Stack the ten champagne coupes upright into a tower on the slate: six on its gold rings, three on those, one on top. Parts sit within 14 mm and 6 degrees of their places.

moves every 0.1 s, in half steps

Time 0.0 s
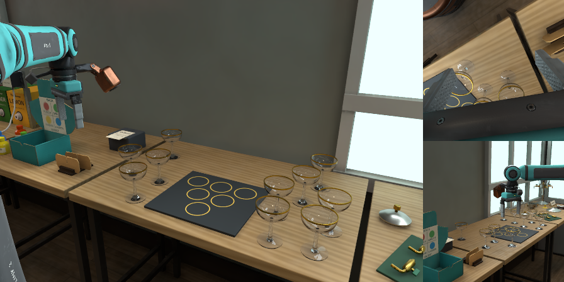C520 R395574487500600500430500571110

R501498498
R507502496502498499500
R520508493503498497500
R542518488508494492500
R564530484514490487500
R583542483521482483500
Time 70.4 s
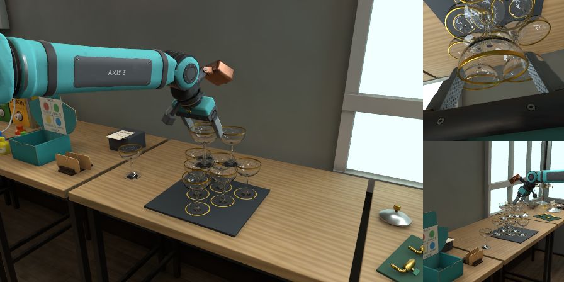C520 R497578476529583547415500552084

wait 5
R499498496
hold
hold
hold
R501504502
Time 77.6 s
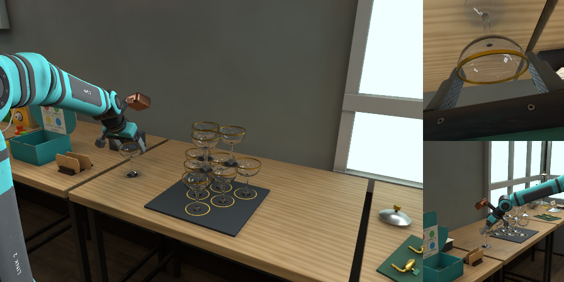C520 R429609526518583553405500532085

R523418483
R540398475501502498500
R554390467501504498500
R567386460501508498500
R573388457502508501500
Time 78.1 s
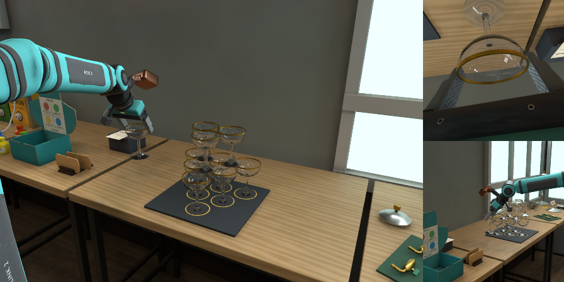C520 R439588520520583553406500535085

R576392454502508501500
R578392454500508500500
R578392454501510498500
R578394454501510498500
R581394453501510498500
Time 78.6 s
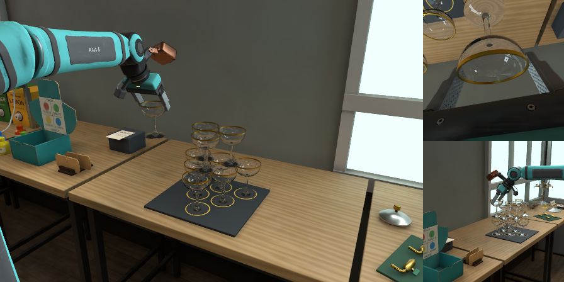C520 R456565511523582552409500541085

R583396452501510498500
R589404451500510500500
R596414451500510500500
R606432450500508500500
R615450448501508498500
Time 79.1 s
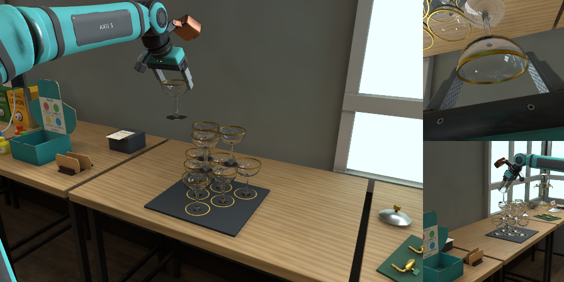C520 R477547500526583550411500546085

R620472447501508498500
R619490449501508498500
R607508454
R591520462501504498500
R565526472
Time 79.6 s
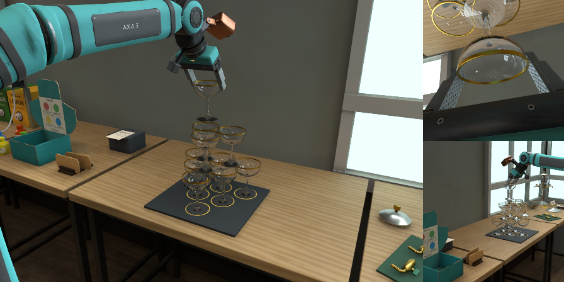C520 R500547491528582549413500550085

R540524482
R520516489500502500500
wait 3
R498496499
hold
R498496499
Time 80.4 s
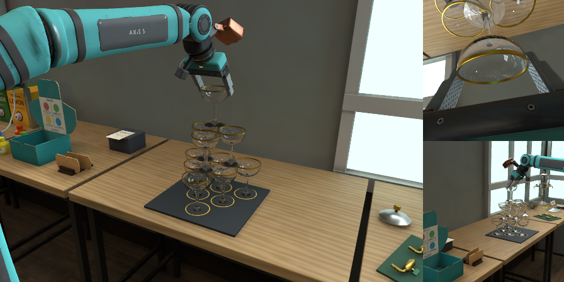C520 R504550489529582549414500551085

hold
R498496499
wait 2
R498504499
R499512498
R499520498
R499520498
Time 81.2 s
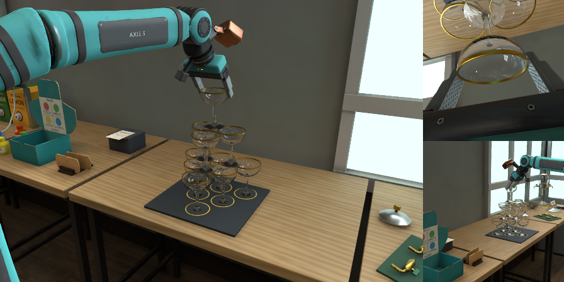C520 R504552489529582549414500551085

R499514498
R499508498
R499502498
hold
hold
hold
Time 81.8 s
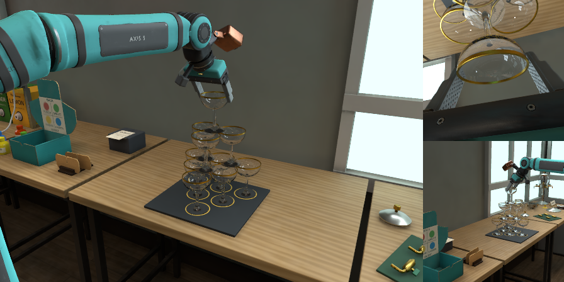C520 R504555489529582549414500551085

R499498498500500500525
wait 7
R499498498
hold
hold
R497488495
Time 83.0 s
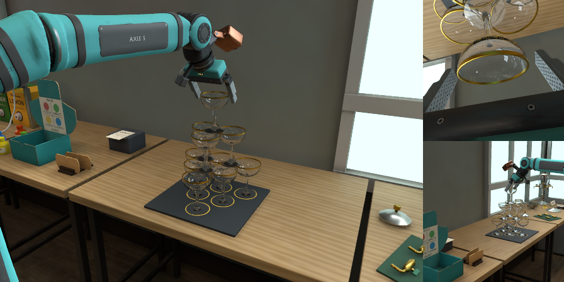C520 R504555489529582549414500551110

R494476490
R490458483
R486444476
R477434463
R470428451
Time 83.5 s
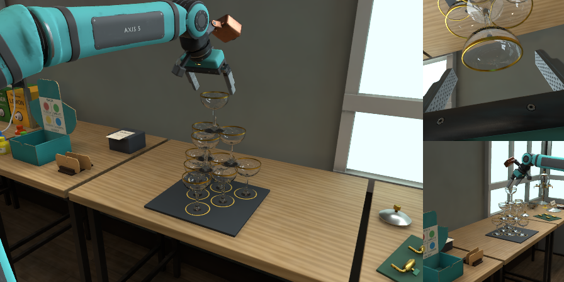C520 R502547486529582549414500551110

R462432434
R457440427
R460454432
R467470446
R480484468
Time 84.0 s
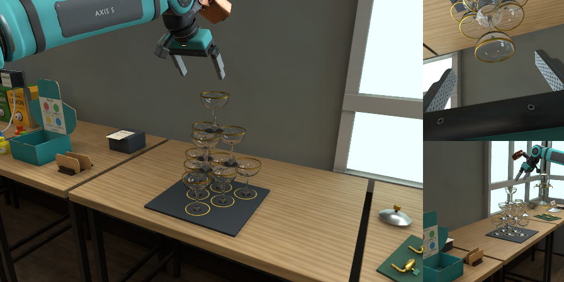C520 R494535472529582549414500551110

hold
hold
hold
hold
R499498498
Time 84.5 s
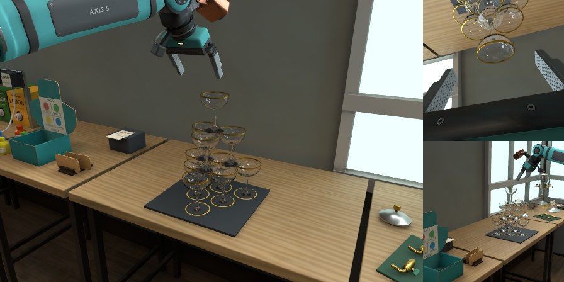C520 R493534470529582549414500551110

hold
hold
hold
hold
hold
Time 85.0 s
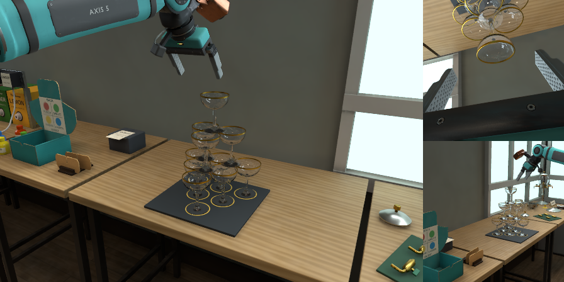C520 R493534470529582549414500551110

hold
hold
hold
hold
R499498498
done
